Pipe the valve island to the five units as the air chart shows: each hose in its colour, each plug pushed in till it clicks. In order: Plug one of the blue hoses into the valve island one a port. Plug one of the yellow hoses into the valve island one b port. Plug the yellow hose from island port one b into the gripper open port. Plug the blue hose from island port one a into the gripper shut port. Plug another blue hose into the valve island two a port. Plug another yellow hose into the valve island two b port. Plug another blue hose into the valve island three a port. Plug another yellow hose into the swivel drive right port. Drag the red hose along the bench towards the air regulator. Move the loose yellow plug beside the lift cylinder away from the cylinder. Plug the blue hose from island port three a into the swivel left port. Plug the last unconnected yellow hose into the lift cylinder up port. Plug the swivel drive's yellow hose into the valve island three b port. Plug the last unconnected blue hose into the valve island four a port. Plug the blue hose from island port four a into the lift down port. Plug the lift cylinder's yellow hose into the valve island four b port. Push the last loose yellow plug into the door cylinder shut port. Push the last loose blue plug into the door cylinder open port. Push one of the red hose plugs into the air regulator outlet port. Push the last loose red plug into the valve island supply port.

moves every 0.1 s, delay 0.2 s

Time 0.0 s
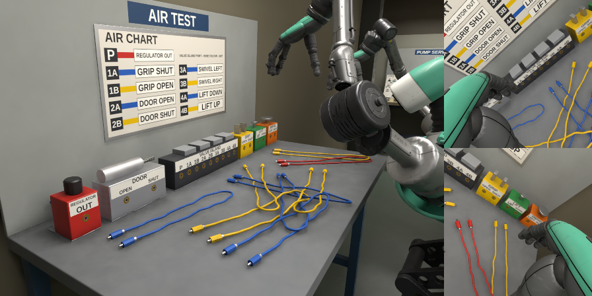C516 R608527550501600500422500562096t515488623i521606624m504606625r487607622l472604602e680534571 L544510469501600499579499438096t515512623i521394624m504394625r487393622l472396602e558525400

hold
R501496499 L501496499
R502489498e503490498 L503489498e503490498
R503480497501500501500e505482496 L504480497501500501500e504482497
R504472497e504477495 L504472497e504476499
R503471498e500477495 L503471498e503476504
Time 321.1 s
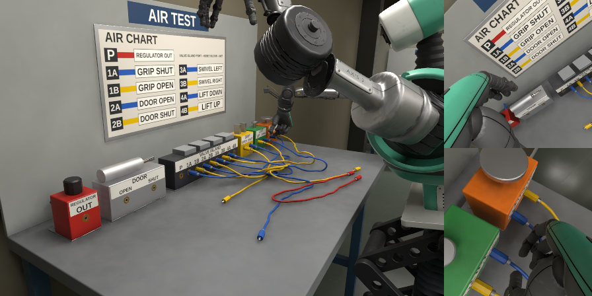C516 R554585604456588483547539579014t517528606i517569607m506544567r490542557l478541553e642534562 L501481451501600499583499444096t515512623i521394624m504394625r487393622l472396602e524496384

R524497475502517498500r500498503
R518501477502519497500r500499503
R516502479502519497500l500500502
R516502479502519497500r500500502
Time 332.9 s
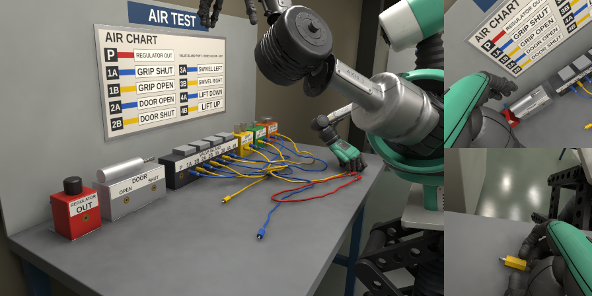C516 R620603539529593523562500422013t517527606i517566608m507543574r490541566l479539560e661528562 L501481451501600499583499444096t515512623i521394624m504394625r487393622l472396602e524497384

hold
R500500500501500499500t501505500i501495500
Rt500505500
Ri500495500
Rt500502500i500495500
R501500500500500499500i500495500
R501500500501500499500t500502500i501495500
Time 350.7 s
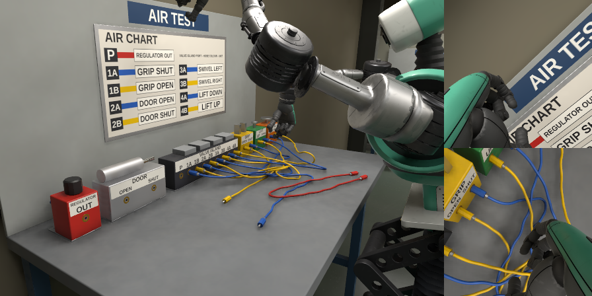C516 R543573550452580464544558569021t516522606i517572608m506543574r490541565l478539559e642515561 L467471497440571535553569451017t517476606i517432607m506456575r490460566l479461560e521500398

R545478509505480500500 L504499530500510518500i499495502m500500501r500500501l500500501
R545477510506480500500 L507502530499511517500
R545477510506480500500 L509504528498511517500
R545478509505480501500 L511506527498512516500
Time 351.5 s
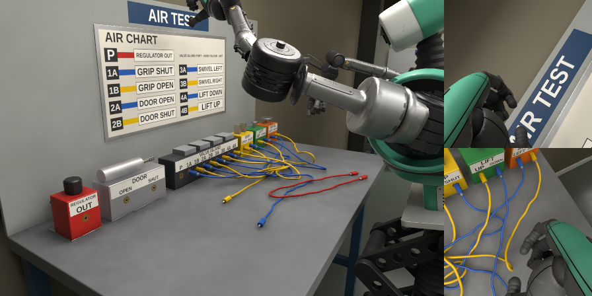C516 R584553558475586456495545589021t516522606i517572608m506543574r490540566l478540559e679523556 L470470523427537557496581442016t517475606i517431608m506457574r490459566l479461560e519506406

R544478508504480503500e526521482 L519518522494513513500
R545479508504481503500e521523484 L520523520493513512500
R544478508504481503500e516521486 L521524519492514512500
R543478508503481504500 L521526517491514512500
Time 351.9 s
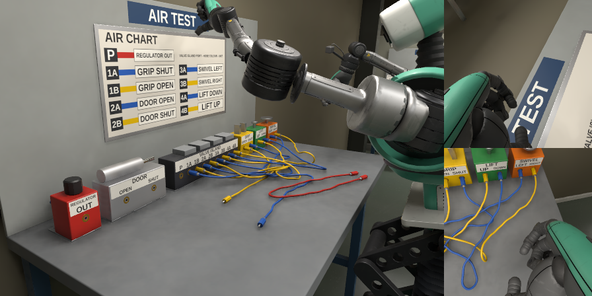C516 R602544561484588455468538587021t516522606i517572608m506543574r490540566l478540559e693531549 L478476534432527567469573439016t517475606i517431608m506457574r490459566l479461560e519506408

R541479508502482504500 L521529515491514511500
R534483506502484503500 L521531513490514510500
R525487505502488502500e505501495 L521533511489514509500
R515492503501493501500e503498497 L520536508489513509500
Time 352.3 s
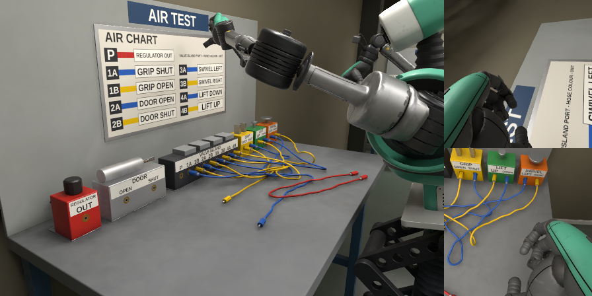C516 R620535564490589456444532577021t516522606i517572608m506543574r490540566l478540559e699539543 L487487541441525577445558440016t517475606i517431608m506457574r490459566l479461560e522500410

R507497501500497500500e501498499 L519538506488513509500
L519538504488514509500
R500500500 L518539502487514508500
L517539499487513507500
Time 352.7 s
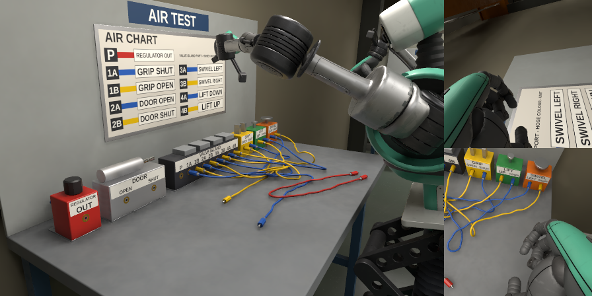C516 R628532566494590456435529570021t516522606i517572608m506543574r490540566l478540559e701540541 L496502545453530583427540444016t517475606i517431608m506457574r490459566l479461560e525495413

L516539497486512507500
L515541494486512507500
L514541492486513507500
L512541489485512506500e501503509
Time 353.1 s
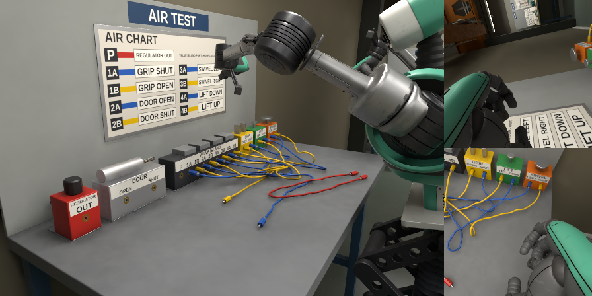C516 R628532566494590456435529570021t516522606i517572608m506543574r490540566l478540559e701539541 L503519545465541584414522454016t517475606i517431608m506457574r490459566l479461560e527494417

L511540487485512506500e498508505
L509539484485511505500e497508506
L508539482484511505500e497509505
L507537480483511505500e496511505
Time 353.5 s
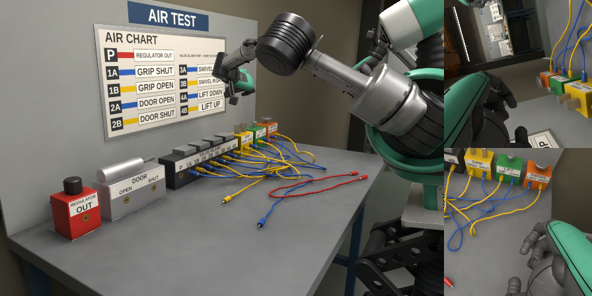C516 R628532566494590456435530570021t516522606i517572608m506543574r490540566l478540559e701539541 L509534542474553581406507465016t517475606i517431608m506457574r490459566l479461560e527495420

L505538478483511505500e497511505
L503536477483510505500e498509506
L502533475483510505500e499507505
L501531473483509504500e498508503
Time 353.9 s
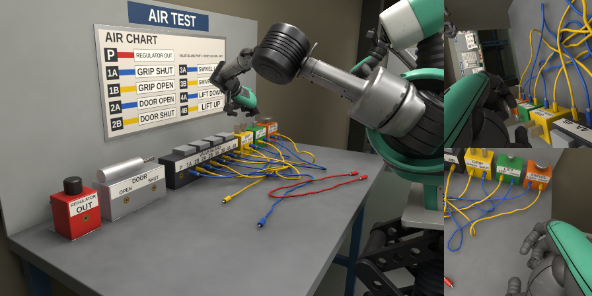C516 R628532566494590456435530570021t516522606i517572608m506543574r490540566l478540559e701540541 L513553532483570570402493483016t517475606i517431608m506457574r490459566l479461560e525499422

L500530471483509504500e498508504
L498527471482508504500e498509505
L497527469482508504500e499507506
L496523469482508504500e498508505
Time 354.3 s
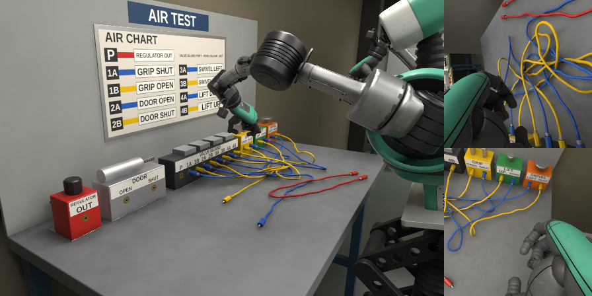C516 R628532566494590456435529570021t516522606i517572608m506543574r490540566l478540559e701539541 L513567520486583554401484500016t517475606i517431608m506457574r490459566l479461560e525502423

L495521467482508504500e498508504
Re499502501 L494518467481507504500e498510503
L493517466481506504500e498509505
L492513468482506503500e498510504
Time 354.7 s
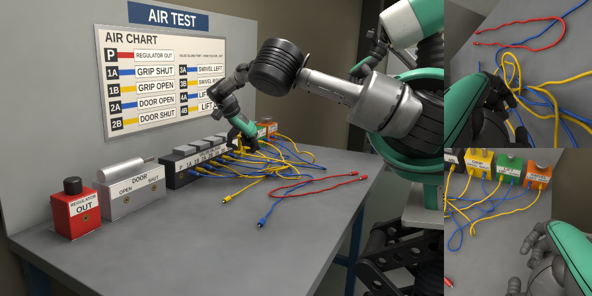C516 R628532566494590456435530570021t516522606i517572608m506543574r490540566l478540559e701539541 L512578507487593533403480516016t517475606i517431608m506457574r490459566l479461560e524506424

L492510469482506503500e501506503
L493508473484505503500e501505506
L494504480488503503500e502500505
L496502487493502502500
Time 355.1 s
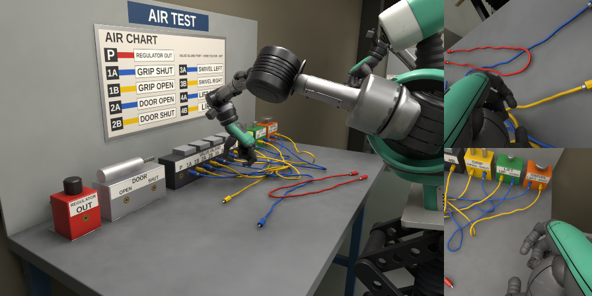C516 R628532566494590456435530570021t516522606i517572608m506543574r490540566l478540559e701539542 L508584492484598509406482530016t517475606i517431608m506457574r490459566l479461560e523510425

L499500495497501501500
hold
hold
L500499500
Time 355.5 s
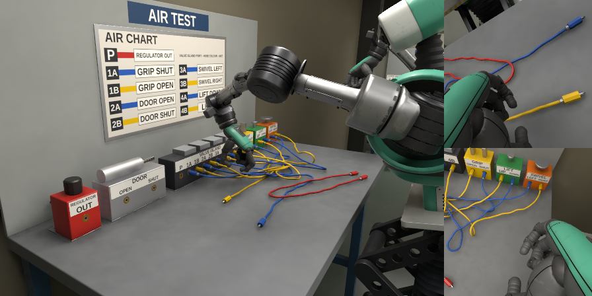C516 R628532566494590456435530570021t516522606i517572608m506543574r490540566l478540559e700540542 L506585486481598499408483536016t517475606i517431608m506457574r490459566l479461560e523509426

hold
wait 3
L498505493497501499500
L495511485494501498500
L492517478491502497500
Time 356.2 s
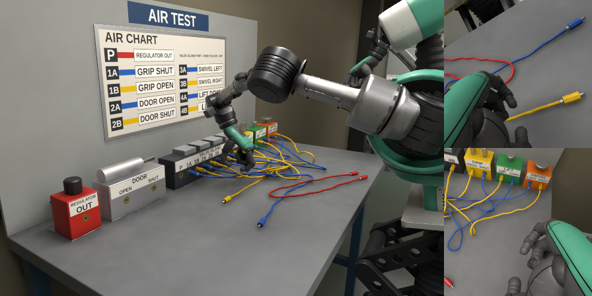C516 R628532566494590456435530570021t516522606i517572608m506543574r490540566l478540559e700540542 L506585485481598498408483536016t517475606i517431608m506457574r490459566l479461560e524509426

L491519475490503497500e495519499
L491520474489503497500e495522500
L492520474489503497500e497519502
L493522477491503498500
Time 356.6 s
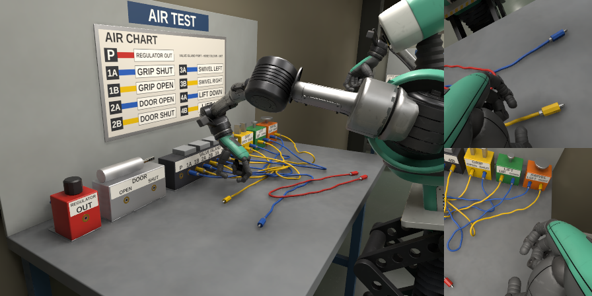C516 R628532566494590456435529570021t516522606i517572608m506543574r490540566l478540559e701540542 L503592476485598486409492541016t517475606i517431608m506457574r490459566l479461560e522514427

L494522482493502499500
L496519490496501499500
L499514497498501500500
L500508500
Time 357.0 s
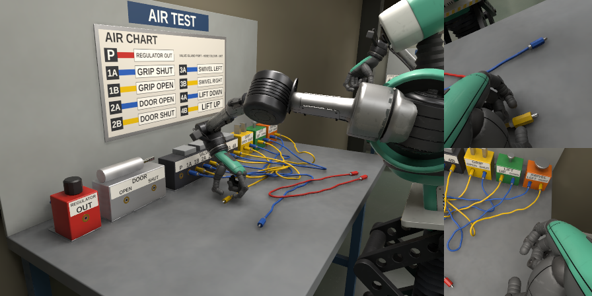C516 R628532566494590456435530570021t516522606i517572608m506543574r490540566l478540559e701539541 L501601467487596475410500544016t517475606i517431608m506457574r490459566l479461560e521522427

hold
hold
hold
Lt500497500i500503500
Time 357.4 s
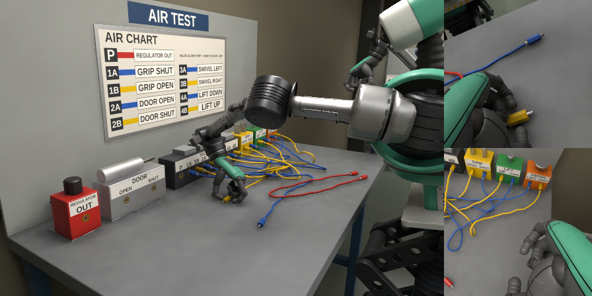C516 R628532566494590456435529570021t516522606i517572608m506543574r490540566l478540559e701539541 L501604467487596474411500545016t517475606i517431608m506457574r490459566l479461560e522524428

L500500500499500500500t501495500i501505500
hold
L500500500499500501500i500505500
Li500505500
Lt500499500i501505500
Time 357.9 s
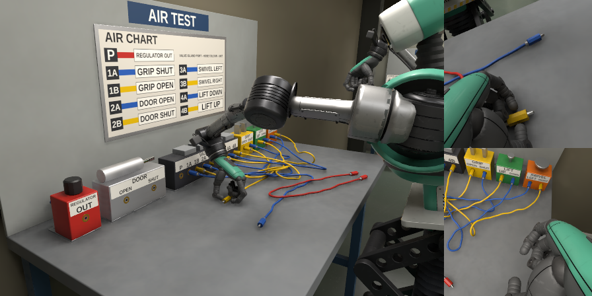C516 R628532566494590456435530570021t516522606i517572608m506543574r490540566l478540559e701539541 L501604467487596474411500545011t517472606i518435608m506457574r490459566l479461560e522524429

L500500500499500500500t500498500i501505500
Lt500496500i501505500
Lt500497500i500503500
L500499499t500492496i501508495m500500499r500500499l500500499
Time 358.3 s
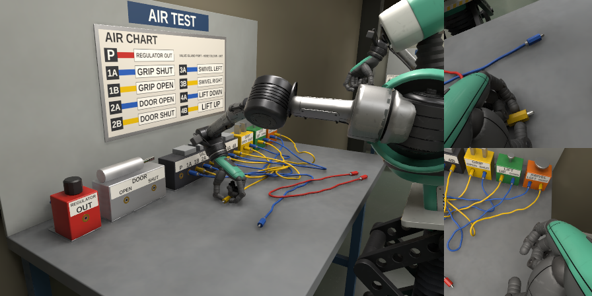C516 R628532566494590456435530570021t516522606i517572608m506543574r490540566l478540559e701539541 L500604467486595473411500545005t518469606i519441608m506457574r490459566l479461560e522524429

L500496499t502483490i503515489m500500497r500500497l501500497
L500492500t503477485i505521484
L501486500m500500497r500500497l501499497
L501482500t503477486i505521486m500500497r500500497l501500497
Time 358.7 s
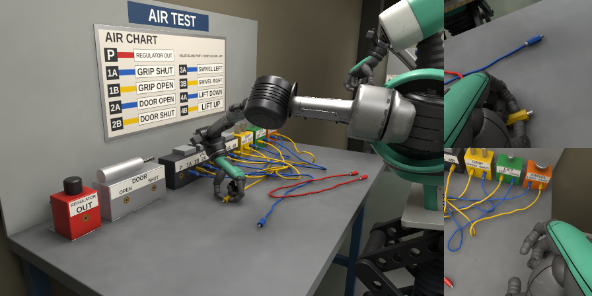C516 R628532566494590456435530570021t516522606i517572608m506543574r490540566l478540559e701539541 L500603466486595472411500545002t518467606i519443607m506457573r490459565l479461559e522524429

L500482500m500500497l501500498
L500486499m500500497r500500497l500500498
L499492499i505522485m500500497l500500498
hold
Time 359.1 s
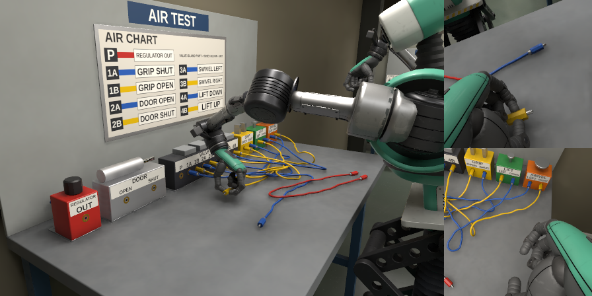C516 R628532566494590456435530570021t516522606i517572608m506543574r490540566l478540559e701539541 L501597467486595473411500545000t517465605i519443607m506456569r490460561l479461555e522521428

L500500499m500500497r500499497l500499498
hold
hold
Lm500499498r499499499l500499499
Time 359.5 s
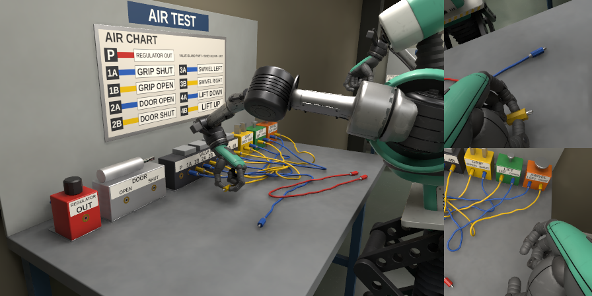C516 R628532566494590456435530570021t516522606i517572608m506543574r490540566l478540559e701539541 L501595467486595472411500545000t517465606i519443607m506456565r490460559l479460553e522520427

hold
hold
Lr500499499l500499499
hold
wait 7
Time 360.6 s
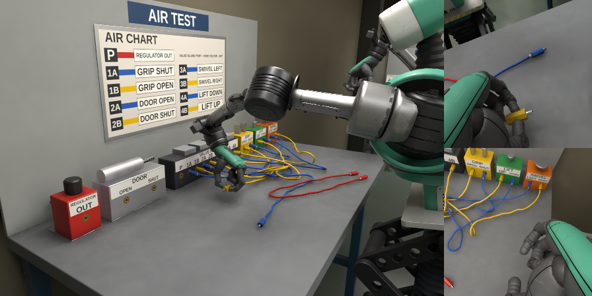C516 R628532566494590456435530570021t516522606i517572608m506543574r490540566l478540559e701539541 L501595466486595472411500545001t517465606i519443607m506455562r490458556l478458551e522519427

L496499492500501501500
L491498484500503501500
L488498477501505501500
L487498475502505501500
L486498474501505501500
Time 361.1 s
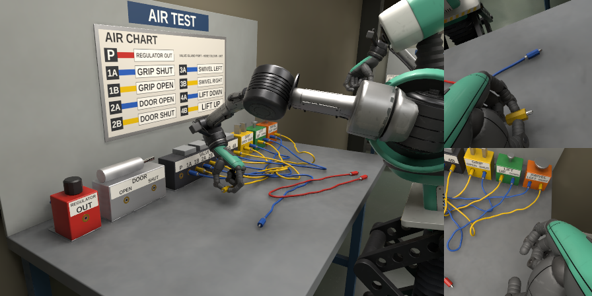C516 R628532566494590456435530570021t516522606i517572608m506543574r490540566l478540559e701539542 L499595464485595472411499547001t517465606i519443607m506455562r490458556l478458551e521518425

L486497474501506501500e496490482
L486498474501506500500
L486497474501505500500
L486498474501505501500e495501475
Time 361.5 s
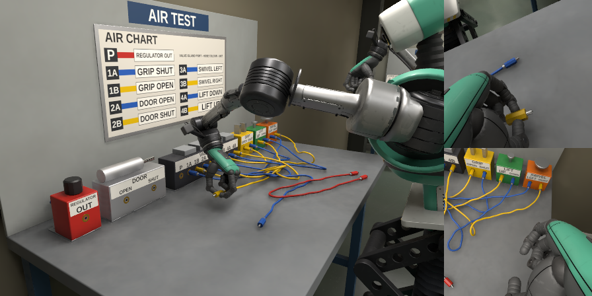C516 R628532566494590456435530570021t516522606i517572608m506543574r490540566l478540559e701539541 L494594455482595475415497552001t517465606i519443607m506455562r490458556l478458551e519515416

L486498474502506501500
L486499473502506501500
L486498473501505501500
L486498474501505501500
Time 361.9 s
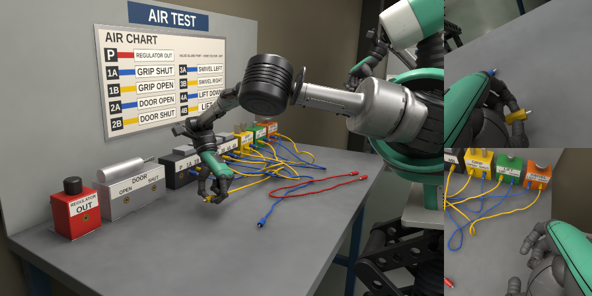C516 R628532566494590456435530570021t516522606i517572608m506543574r490540566l478540559e701539541 L488594444479596480420495560001t517465605i519443607m506455562r490458556l478458551e517513407

L486498474501505500500e500500477
L487498476501505500500e499505477
L490499480501504500500
L493500488
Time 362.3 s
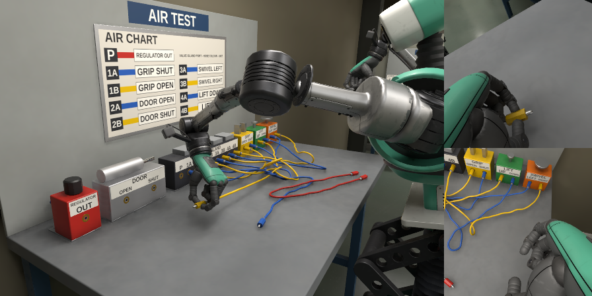C516 R628532566494590456435530570021t516522606i517572608m506543574r490540566l478540559e701539541 L483593434476596484425493566001t517465605i519443607m506455562r490458556l478458551e517512397

hold
hold
hold
hold
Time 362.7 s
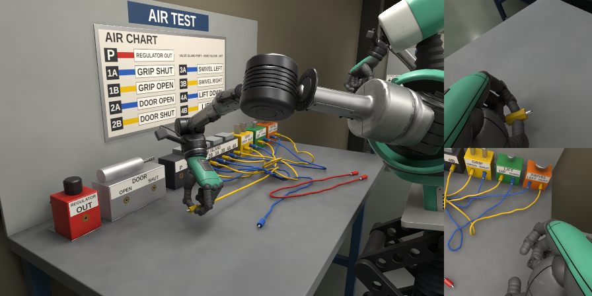C516 R628532566494590456435530570021t516522606i517572608m506543574r490540566l478540559e700540542 L480593429476596485428492568001t517465605i519443607m506455562r490458556l478458551e517513392

hold
Lt505478486i505522484r500499500
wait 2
L494499491500506500500
L489499484500512500500
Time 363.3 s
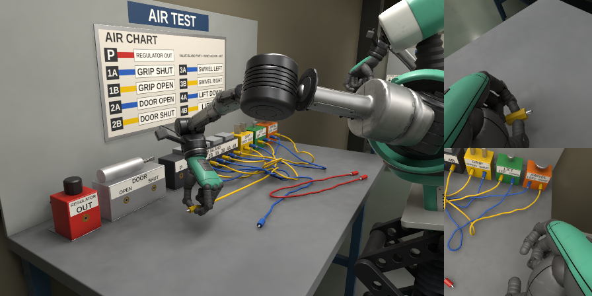C516 R628532566494590456435530570021t516522606i517572608m506543574r490540566l478540559e700540542 L480593429476596485427492568001t517465606i519443607m506455562r490457556l478458551e517513393

L487499484499516501500
L488499489499518501500
L492499500498519501500
L496499509498519501500
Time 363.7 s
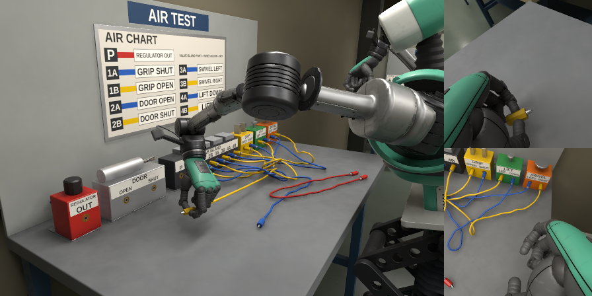C516 R628532566494590456435530570021t516522606i517572608m506543574r490540566l478540559e700540542 L477592425473596488438492578001t518465606i519443607m506455562r490457556l478458551e517513389

Re500501500 L498499515498519501500e499503503
L498498516498520502500e499502503
L499499516498520502500e500499504
L499498517498520502500e500497506
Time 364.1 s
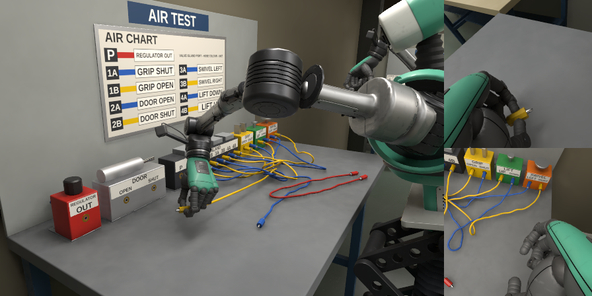C516 R628532566494590456435530570021t516522606i517572608m506543574r490540566l478540559e700540542 L475592427470595494461493592001t519465606i519443607m506455562r490457556l478458551e517512389

L500498517498519502500
L499499518499519503500
L496498519499519503500e501500503
L492498521500519503500e499505501
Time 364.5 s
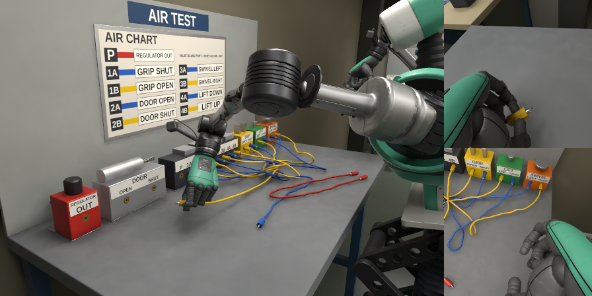C516 R628532566494590456435530570021t516522606i517572608m506543574r490540566l478540559e701539541 L474592434466594500488496599001t519465606i519443607m506455562r490457556l478458551e517511391

L489498523500519503500
L487498524501519503500e499505502
L486498525502520503500e498508501
L485499525502519503500e498508502
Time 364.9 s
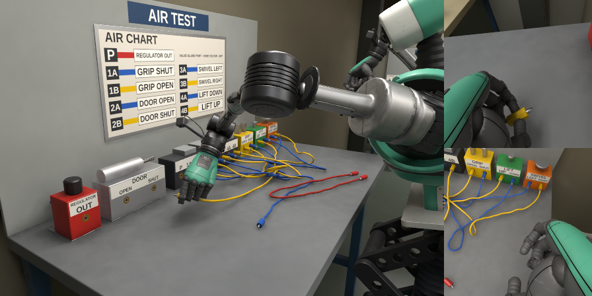C516 R628532566494590456435530570021t516522606i517572608m506543574r490540566l478540559e701540542 L471591443464593509515496599001t519465606i519443607m506455562r490457556l478458551e517512392

L481502525501515503500e498507509
L477503525501511502500e499503515
L478506520501507501500
L482506513
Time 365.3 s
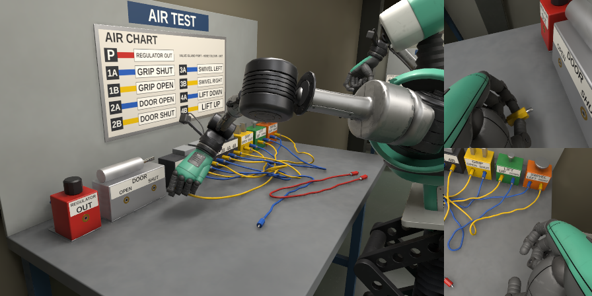C516 R628532566494590456435529570021t516522606i517572608m506543574r490540566l478540559e701539541 L464591454464591520540495592001t519465606i519443607m506455562r490457556l478458551e516515394

L490503506
hold
L500500500
hold
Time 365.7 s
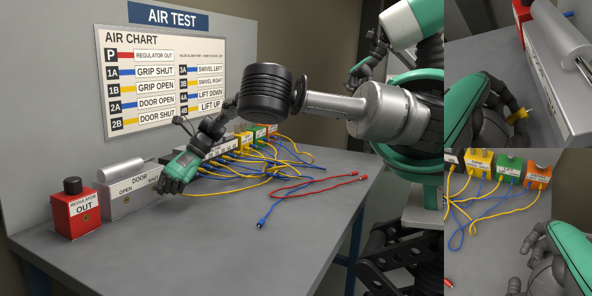C516 R628532566494590456435530570021t516522606i517572608m506543574r490540566l478540559e701540542 L457593461465591523545495589001t519465606i519443607m506455562r490457556l478458551e516517400

hold
hold
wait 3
L498501500498504498500
L496502500495507496500
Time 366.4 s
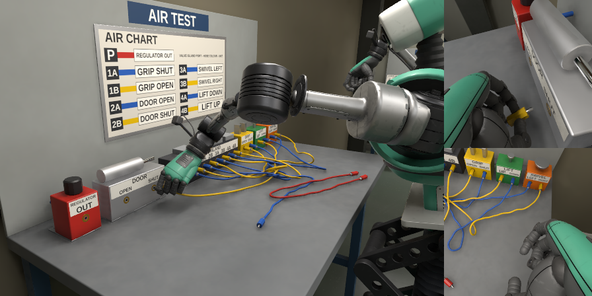C516 R628532566494590456435530570021t516522606i517572608m506543574r490540566l478540559e701539542 L457593461465591523545495589001t519465606i519443607m506455562r490457556l478458551e516517401

L495503500493510495500
L496503501492510496500
L496502501493508497500
L497501500495506498500
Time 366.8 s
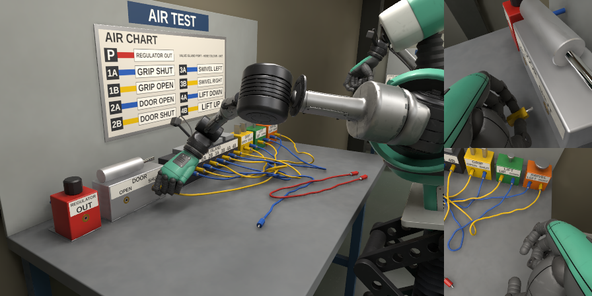C516 R628532566494590456435530570021t516522606i517572608m506543574r490540566l478540559e701539542 L456594461471593521552498585001t520465606i519443607m506455562r490457556l478458551e516517401

hold
L499500500
Lt500478486
L500500500
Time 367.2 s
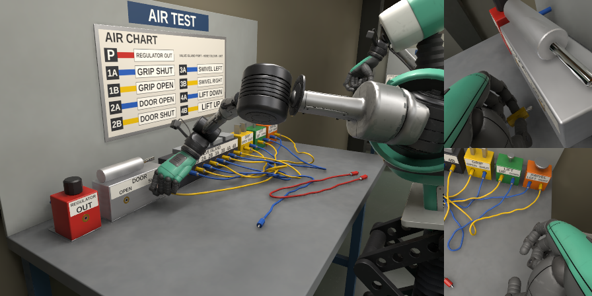C516 R628532566494590456435530570021t516522606i517572608m506543574r490540566l478540559e701539542 L455595461475596516560502580001t520465606i519443607m506455562r490457556l478458551e516517403

hold
hold
hold
hold
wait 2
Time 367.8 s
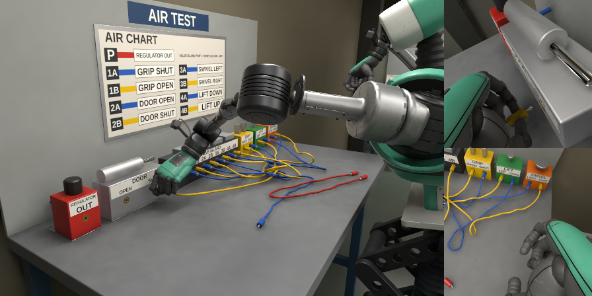C516 R628532566494590456435530570021t516522606i517572608m506543574r490540566l478540559e701539542 L455595461475595516560502580001t520465606i519443607m506455562r490457556l478458551e516517403

hold
L496501503
L494502506
L494502506
L495500503
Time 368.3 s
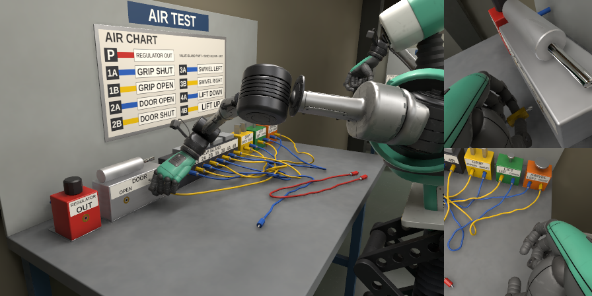C516 R628532566494590456435529570021t516522606i517572608m506543574r490540566l478540559e701539542 L455595461475595516560502580001t520465606i519443607m506455562r490457556l478458551e516518403

L496499501
L496499501
hold
hold
